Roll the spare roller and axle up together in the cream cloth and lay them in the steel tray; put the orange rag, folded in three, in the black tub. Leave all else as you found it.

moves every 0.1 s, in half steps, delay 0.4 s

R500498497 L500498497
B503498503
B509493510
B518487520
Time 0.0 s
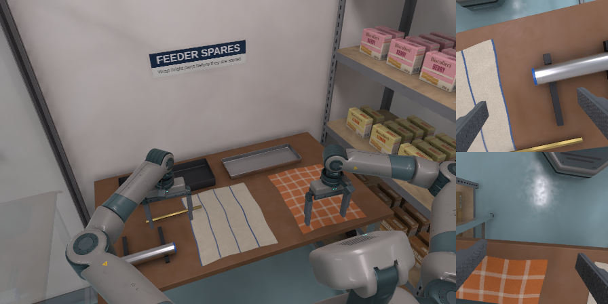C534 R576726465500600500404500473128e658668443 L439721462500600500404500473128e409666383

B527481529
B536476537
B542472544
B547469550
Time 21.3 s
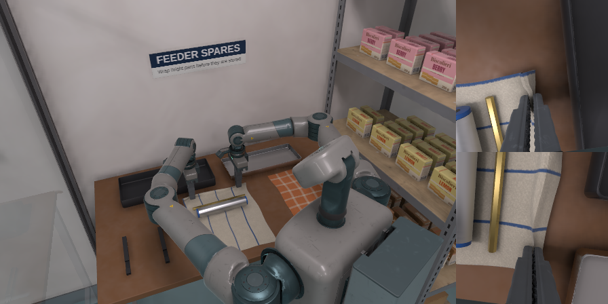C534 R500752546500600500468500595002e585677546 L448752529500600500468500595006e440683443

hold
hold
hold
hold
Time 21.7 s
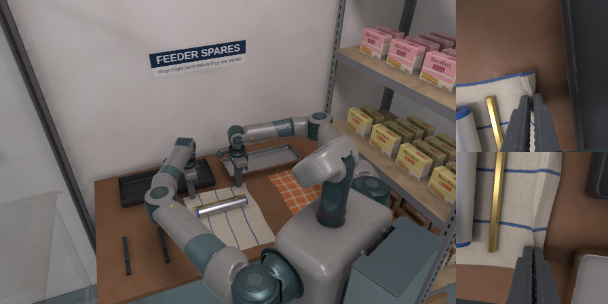C534 R500752546500600500468500595002e585677546 L448752529500600500468500595006e440682444

L499498496
hold
hold
R500476497501500501500 L500478494
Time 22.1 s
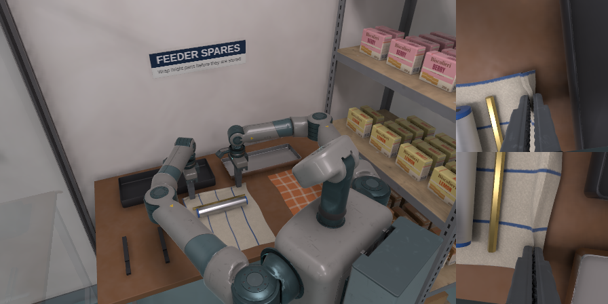C534 R500752546500600500468500595002e585677546 L448752529500600500468500595006e440682444

R503456491 L503456489503500500500
R508440474506500503500 L508440472507500501500
R516442454511500503500 L515442453510500504500
R520450439516500504500 L520452436514500505500e437476439
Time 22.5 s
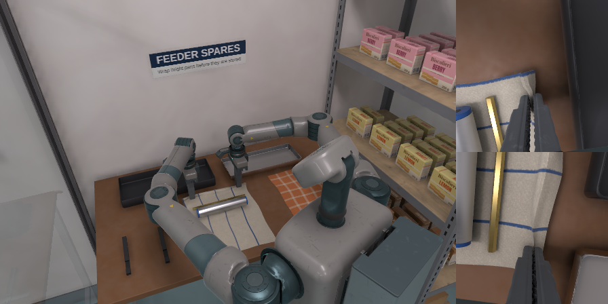C534 R500752546500600500468500595002e585677546 L448752529500600500468500595006e440682443

R524462429516500504500 L523462428516500504500e434478427
R526476425516500504500 L526476422516500504500e437492425
R526490422516500504500 L526488419516500504500e444504429
R526502422516500504500e494492500 L527502420517500505500e449510429
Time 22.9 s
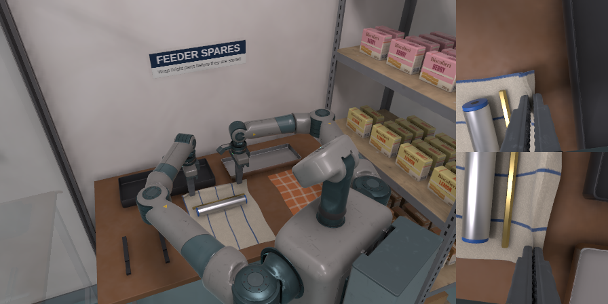C534 R501744542498600503468496595002e587673546 L449744525499600503468496595006e434678438

R526516425517500505500 L526516422517500505500e455516434
R523526430517500505500 L524528429517500505497e459524438
R520534439517500505500 L522536437516500504500
R516544452514500505500 L519548449514502503500
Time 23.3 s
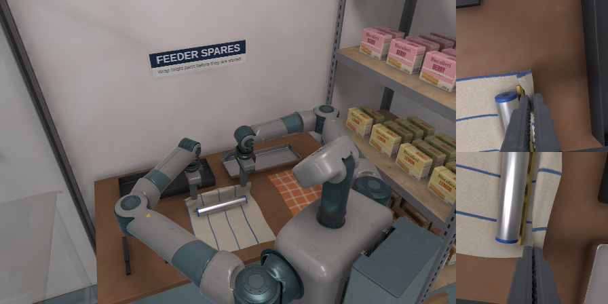C534 R505739530495599514468485594002e589669546 L453738512495599514468485594006e422675425

R512548464513500504500 L514552463511502503504
R510552476509500503500 L510552476509500503500
R505546486507500501500 L504548484506500503500
R504532493 L503536491504500501500
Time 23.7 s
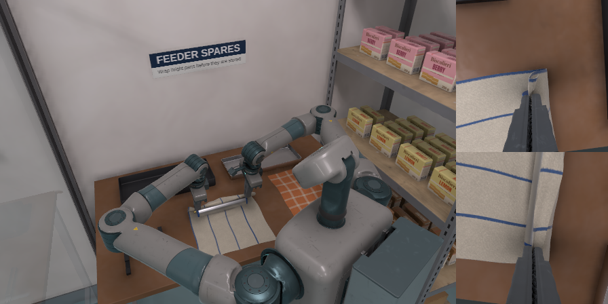C534 R509743517491596525469473591002e586670546 L458743499491596526469473591002e415679413

L500522497
hold
R503500500
hold
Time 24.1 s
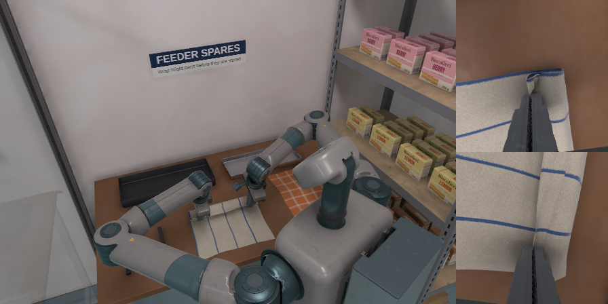C534 R511751512489594532470466589002e582676545 L459751494489594532470466589002e412685408

hold
hold
R501500499501502501510 L500502500499500501510
hold
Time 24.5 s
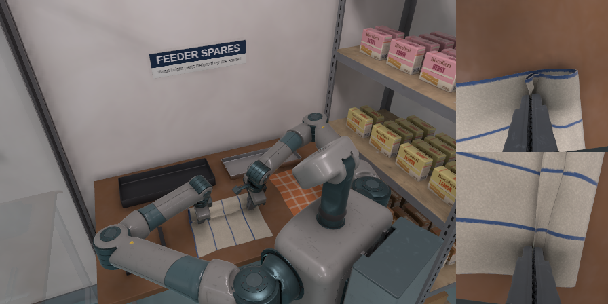C534 R511754512489594532469466589002e581677545 L459753494490594533470465589002e412687407

hold
L501498499
R500496497
hold
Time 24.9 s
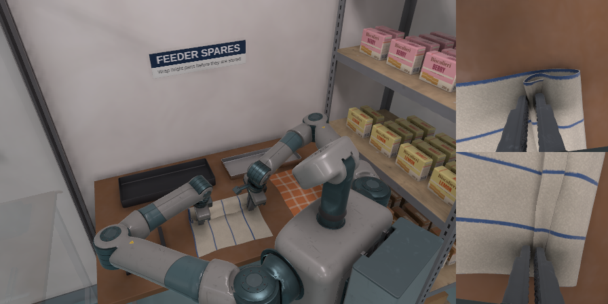C534 R511754512489594532470466589012e581677545 L459754494489594533470466589012e412687407

R501486496499500499500 L501486496499500499500
R501466493493500496500 L503464491494500497500
R497440492489496495500e508456500 L498438490487500496500
R490422493484490493500e514444500 L489418492483500495500
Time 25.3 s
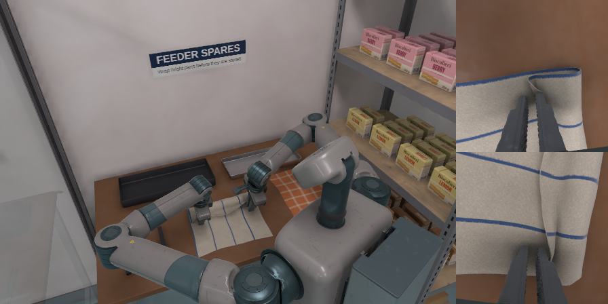C534 R511754512489594533470465589012e581678545 L459754494489594532470466589012e412687407

R476428499483480492500 L460420498479500493500
R459452508484470490500 L424438510479500493500
R445476514486462489500 L393460519480500492500
R438490518489458489500 L376472522482500493500
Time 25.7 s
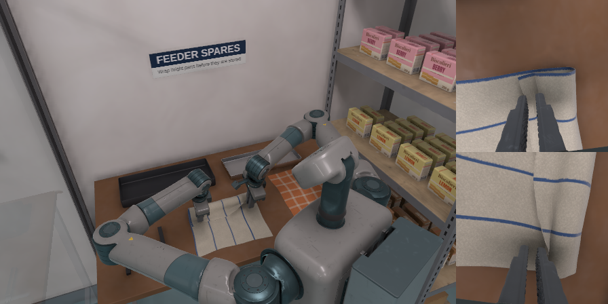C534 R511747511491596528468470590012e582674545 L459747493491596528470471591012e412683408

R437494517489456492500 L373476522483498495500
R437496517490456493500 L374476520482500496500e515480525
R439496516490456493500 L384476519484500496500
R439496519491456492500 L396478519486500497500
